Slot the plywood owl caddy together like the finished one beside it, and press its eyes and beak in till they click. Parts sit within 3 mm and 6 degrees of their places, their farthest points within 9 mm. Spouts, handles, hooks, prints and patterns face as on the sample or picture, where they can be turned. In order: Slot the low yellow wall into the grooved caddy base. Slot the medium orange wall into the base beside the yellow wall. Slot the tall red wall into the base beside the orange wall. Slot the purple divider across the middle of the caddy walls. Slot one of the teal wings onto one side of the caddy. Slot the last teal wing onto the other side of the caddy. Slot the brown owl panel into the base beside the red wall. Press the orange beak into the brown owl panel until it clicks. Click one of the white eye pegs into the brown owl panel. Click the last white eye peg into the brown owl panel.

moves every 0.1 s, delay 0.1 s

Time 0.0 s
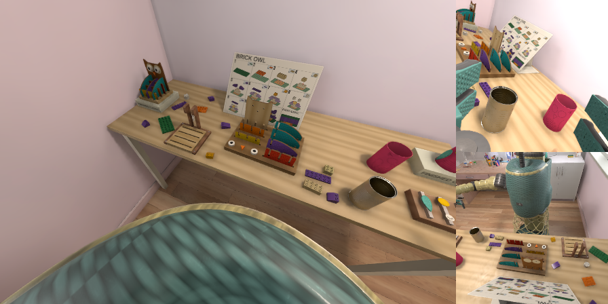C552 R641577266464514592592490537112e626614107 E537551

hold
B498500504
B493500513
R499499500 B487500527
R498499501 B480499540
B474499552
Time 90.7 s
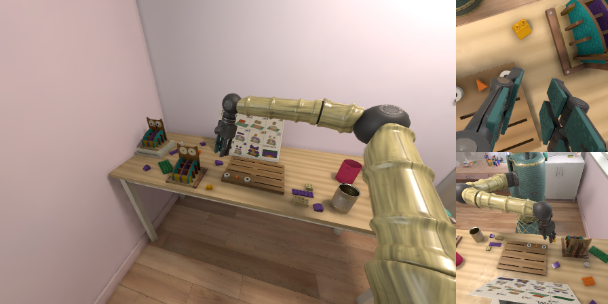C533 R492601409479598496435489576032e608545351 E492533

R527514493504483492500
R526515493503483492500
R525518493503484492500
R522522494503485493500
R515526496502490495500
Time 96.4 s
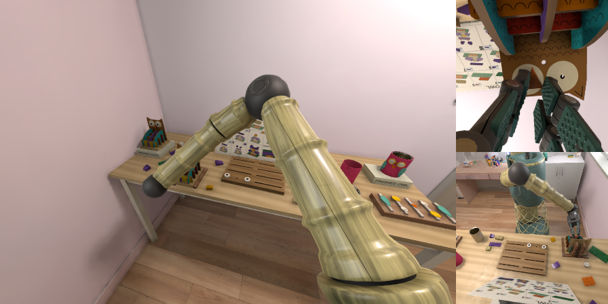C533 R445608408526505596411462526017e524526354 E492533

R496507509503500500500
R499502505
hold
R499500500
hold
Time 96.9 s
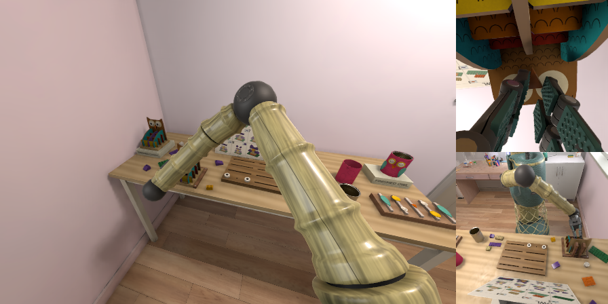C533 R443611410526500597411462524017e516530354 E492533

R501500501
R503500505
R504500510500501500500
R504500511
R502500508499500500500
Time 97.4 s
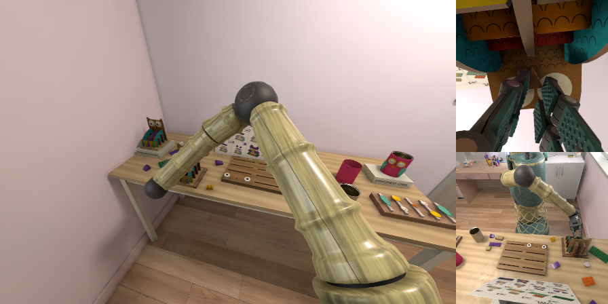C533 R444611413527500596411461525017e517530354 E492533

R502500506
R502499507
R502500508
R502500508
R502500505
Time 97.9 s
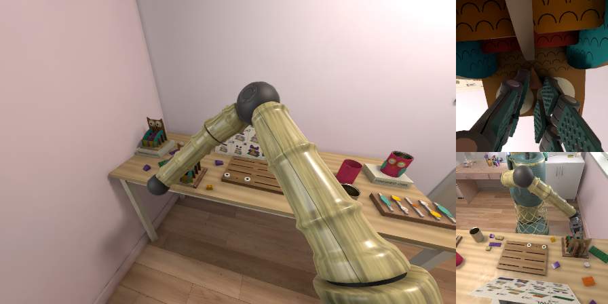C533 R445611417527501596411462525017e519531354 E492533

hold
hold
R501500503501500500515
R501500502
R500500500
R499499499
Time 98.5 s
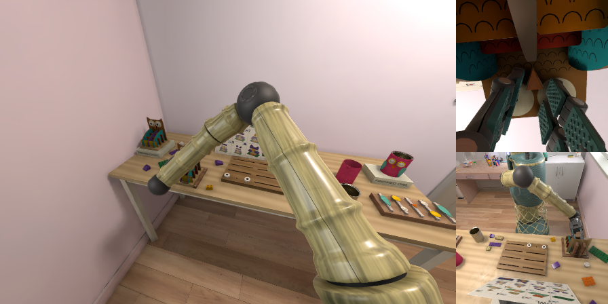C533 R445611417527501596411462525032e519531354 E492533

R498499499
hold
hold
hold
hold
R499500494
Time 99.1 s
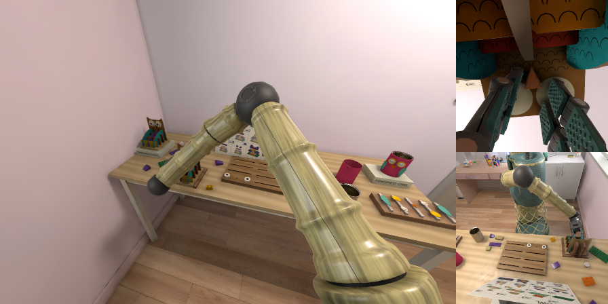C533 R444611417527500596411462525032e518531354 E492533

R497500486
R496498478
R497497474499501501500
R505492481495502505500e507486496
R513487492491503510510e520476494
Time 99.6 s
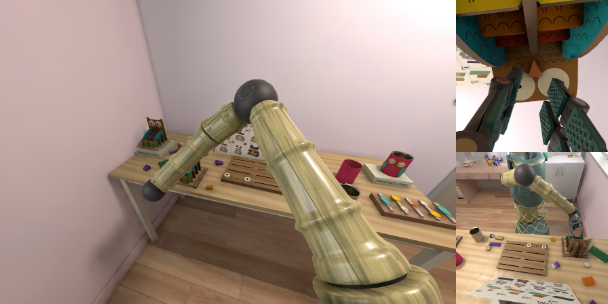C533 R443610407527502596412461526032e517529353 E492533

R518484498488503513500e533478498
R517486499487503514500
R516487500487503514500
R516488500487503514500
R516487500487504514500
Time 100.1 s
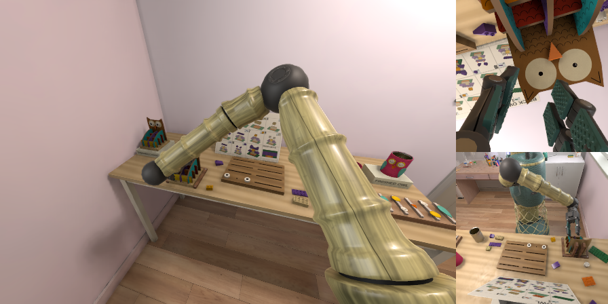C533 R452603406528530591425448540042e534521353 E492533

R518487500487504514500
R518488500487504514500
R518489500487503515500
R518491500488503514500
R519492500488503514500e545511501
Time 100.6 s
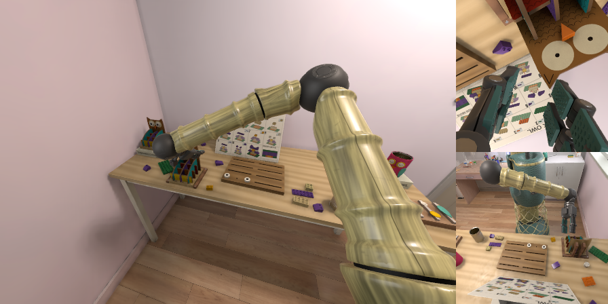C533 R461596406521557579443442558042e558521354 E492533

R520494500487503514500
R521497500487504514500
R521501500487504514500
R520504500487503514500
R520506500487503514500
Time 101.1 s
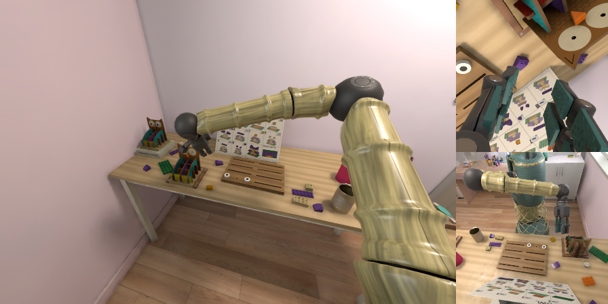C533 R472595406508578562463445574042e582527353 E492533

R519508499487503514500
R518511499487503514500
R517512500488503514500e537529496
R516513500488503514500
R515514500487503515500
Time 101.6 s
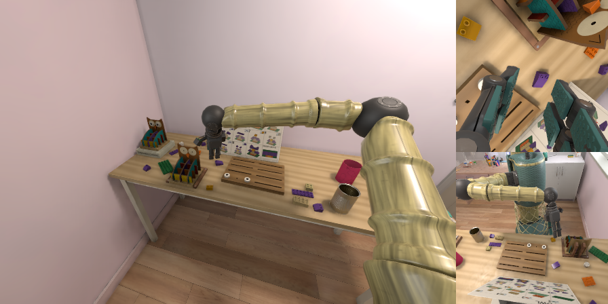C533 R482600405489590543480456587042e603540351 E492533

R514514499487503515500
R515516499487503514500
R514516500487504514500
R513516500487504514500
R511516499487503514500
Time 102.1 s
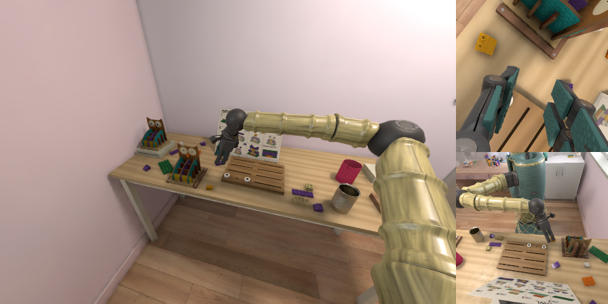C533 R490608405466591523496475597042e619554347 E492533

R510518499487503514500
R509520500488503514500
R508519500489503514500
R505516499492502510500
R502513499495501505500
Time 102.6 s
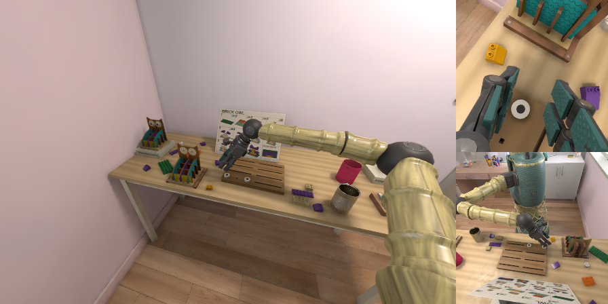C533 R495617405444583506505496600042e630569342 E492533

R499507499
hold
hold
R500506500
R499513500
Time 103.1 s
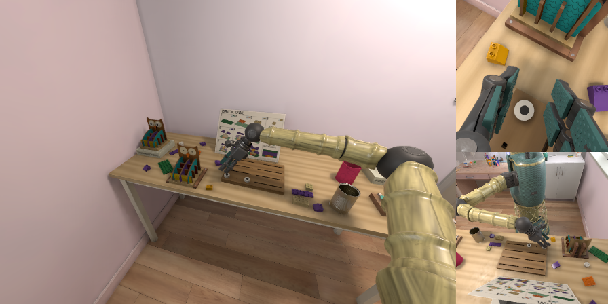C533 R495620405442581504506499600042e632573341 E492533

R499518500500499500500e500511501
R499518500e500513501
R499516500e499507501
R499511500e499505501
R500505500e500502500
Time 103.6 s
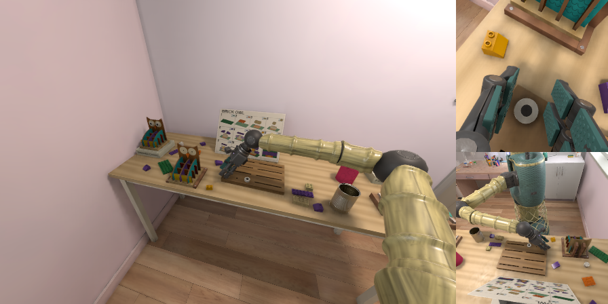C533 R495629405442581503505499600042e631577342 E492533

hold
hold
R499499500500500500460
R499500499500500500460
R500501499500500500460
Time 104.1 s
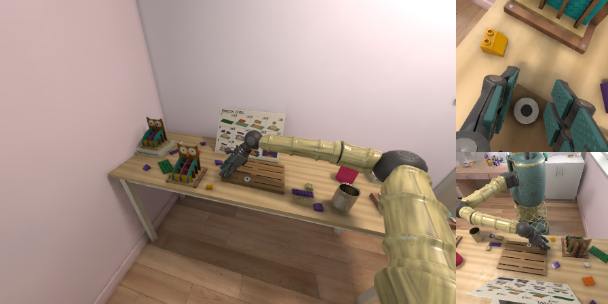C533 R495629405442581503505499600036e631577342 E492533

R500500500500500500471
R500500500
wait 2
R500494500
R500486500
R500476499
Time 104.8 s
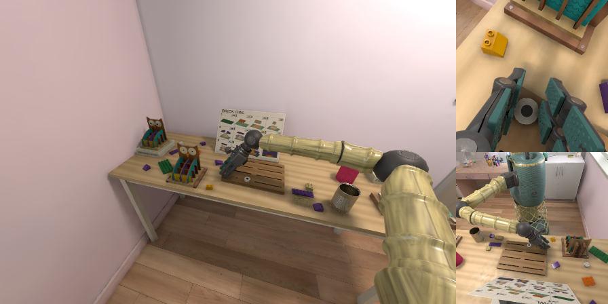C533 R495628405442581503505499600028e631577342 E492533

R498470499
R494468498504501499500
R489471496509502499500
R484477493514503500500e501486498
R481483491517504500500e499486499
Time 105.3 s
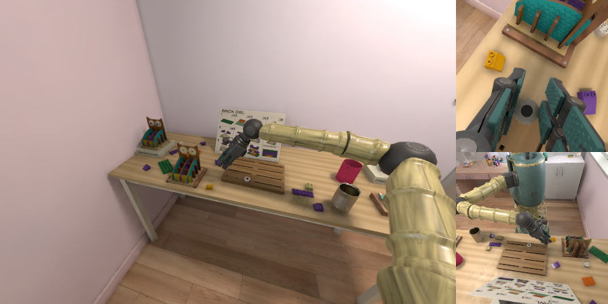C533 R492613404443581512507490599028e631569341 E492533

R478489490518505500500e496486501
R477491490519505500500e491488504
R476493490519504499500e488490507
R475493492518504500500e484493510
R474495495518504500500e481498513
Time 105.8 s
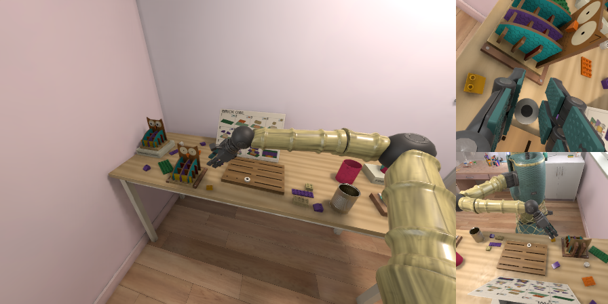C533 R480608399446573543514458590028e628563343 E492533

R474496497519505500500e476504516
R473497499519505500500
R473498501518504500500
R473499503519504499500
R474500503519505499500
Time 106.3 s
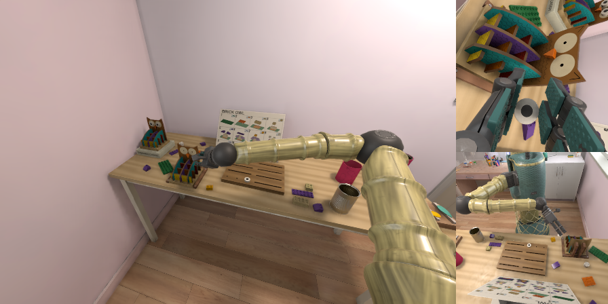C533 R466607398451554568520431570028e615564351 E492533

R473500504519505500500
R473501505519504500500e464519518
R474502507519504499500
R475502507519505499500
R475502508519505500500
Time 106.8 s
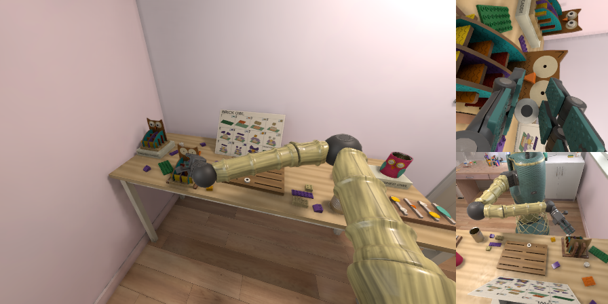C533 R452608401458528586524412540028e596572361 E492533

R474502508519505500500
R475502509519505500500
R475503509518504499500
R476502511518504499500
R479501512516504499500
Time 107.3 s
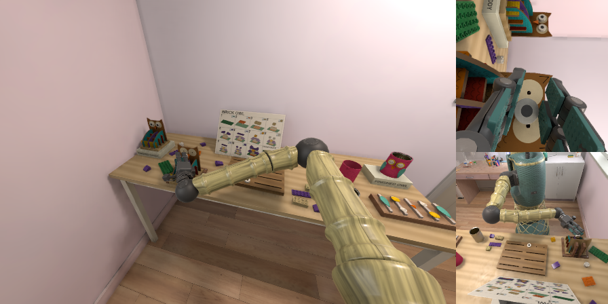C533 R439609406466497594525403506028e575579367 E492533

R486502512510503500500
R493501510504501500500
R498501506
hold
R500500500500500500500
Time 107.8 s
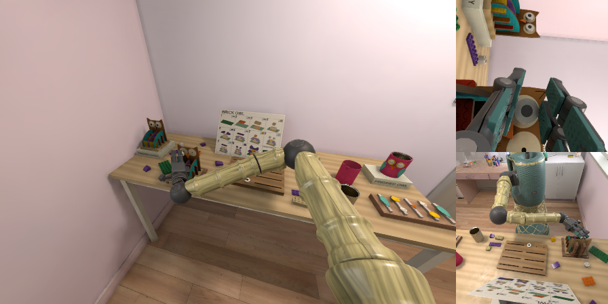C533 R433609411469485594525403493028e565582369 E492533

hold
hold
R501500505501500500500
R503499510
R503499510
R502499508
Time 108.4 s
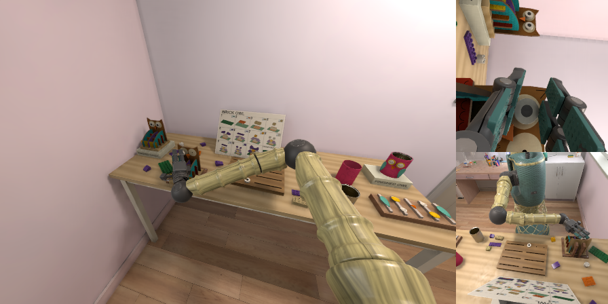C533 R434609414469484594525403492028e565581369 E492533

R501500507
R501500507
R501500506
R501499506
R501499506
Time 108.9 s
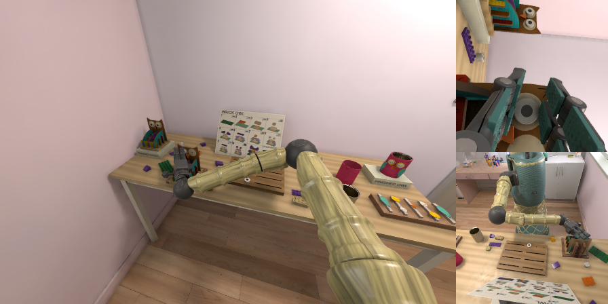C533 R435609417469485594525403492028e566581369 E492533

hold
hold
R500500503501500500510
R501500501501500500508
R500500499500500500500
hold
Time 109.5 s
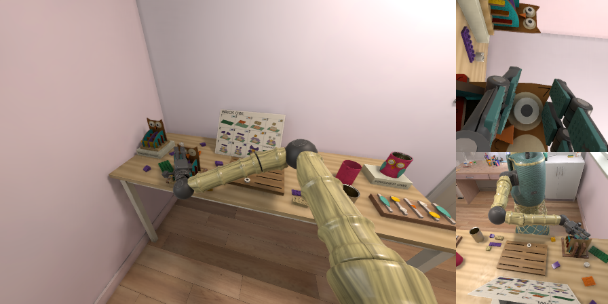C533 R435609417469484594525403492037e567581369 E492533

R498500498
hold
hold
R500499500
hold
R501500500
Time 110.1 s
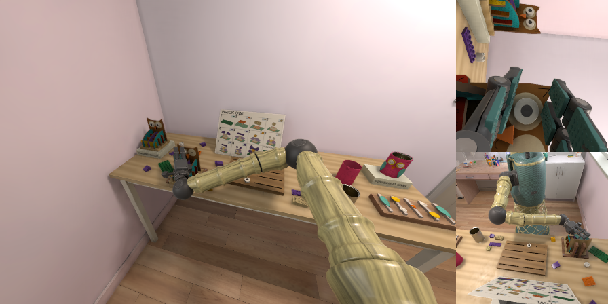C533 R435609417470485594525403492036e566581369 E492533

hold
R500500500
hold
R499499497
R498499491
R499499483499500500500
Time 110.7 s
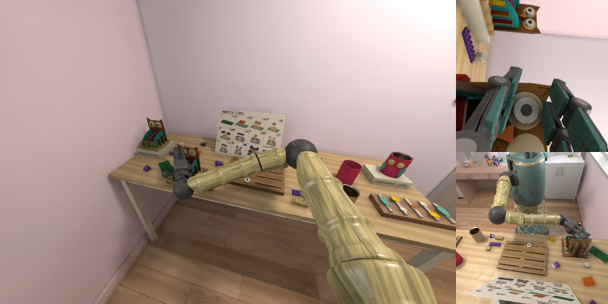C533 R435609416470485594525403492036e566581369 E492533

R502499475498499500500
R512498475494498500500
R523498479488497500500
R531497485484497500506e544492493
R532497488482496500500e547491490
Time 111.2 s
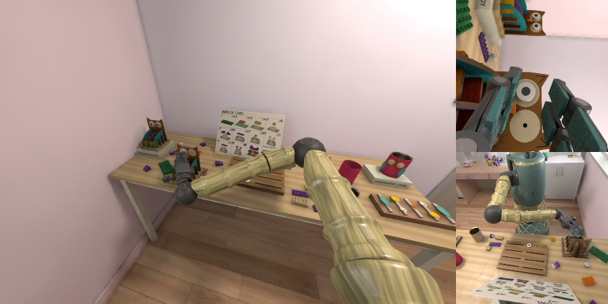C533 R441609405466497594525403506037e573579368 E492533

R532497490481496501500
R533498491481496501500
R534496493482495500500
R535498493482495500500
R535499494482496500500
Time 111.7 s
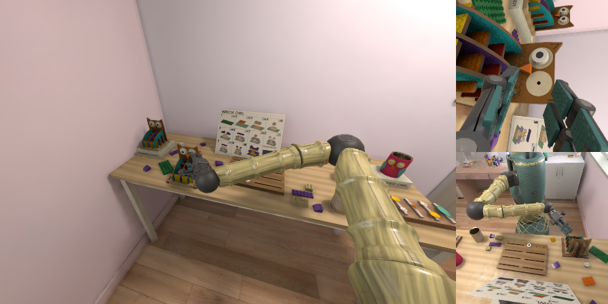C533 R459607399458527587524411539042e598572361 E492533

R535499495482496500500e547486476
R535500496482496500500e546488474
R535501497482496501500e542488473
R534502497482496500500e539487473
R534502498482495500500e536487472
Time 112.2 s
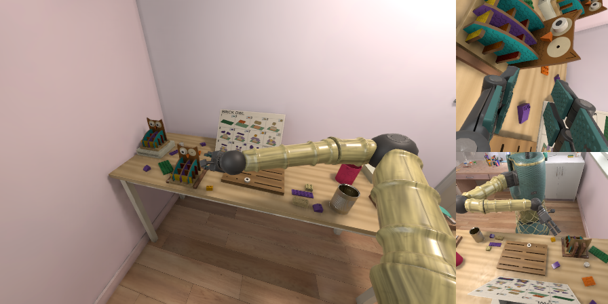C533 R478607396452552570522429567042e622566347 E492533

R535503499481495500500e533489472
R536503500481496500500e531491473
R535503501482496500500e528495475
R534505501482496500500
R534506502482496500500
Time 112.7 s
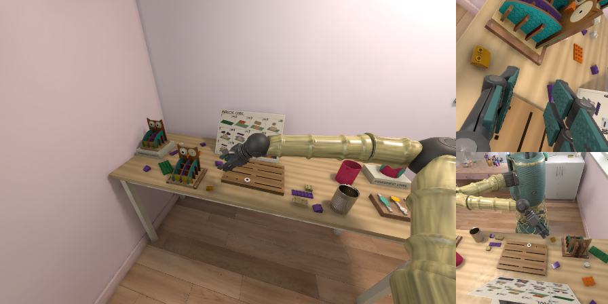C533 R496609396446571546516455588042e640561333 E492533

R534507502482495500500
R534509501481495500500
R533511501481496500500
R530515501483496500500
R525519500486496500500
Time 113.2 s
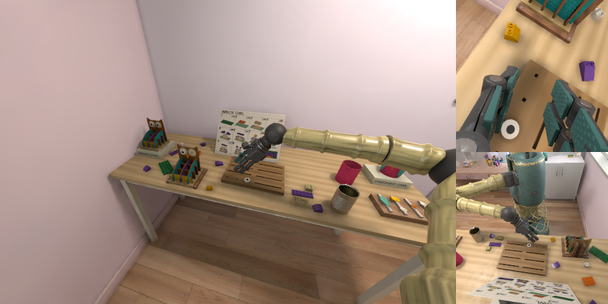C533 R514614396443580516509487599042e649564324 E492533

R517518500490497500500
R508514500
R502508500499500499500
R500504499
hold
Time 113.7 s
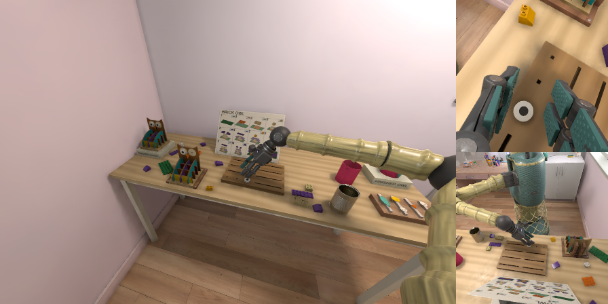C533 R521621396442581504505499600042e651568322 E492533

hold
hold
R499506501499500500500e499505502
R499513501e498507503
R499519501e498508503
R499518500e499507502
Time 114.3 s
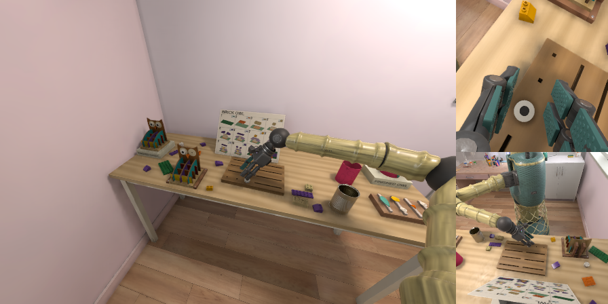C533 R521624397442582503505500600042e650570323 E492533

R500515499
R500511499
R500506500
hold
hold
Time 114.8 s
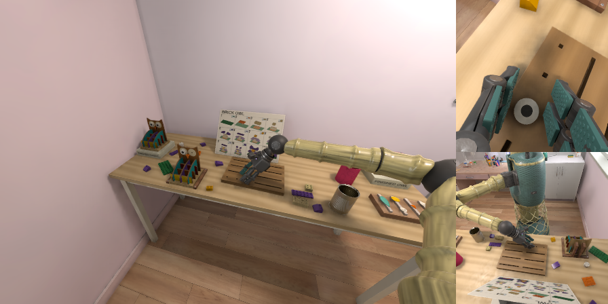C533 R521631397442582503505500600042e650573324 E492533

R499500499500500500460
R499500499500500500460
R500500500500500500462
hold
hold
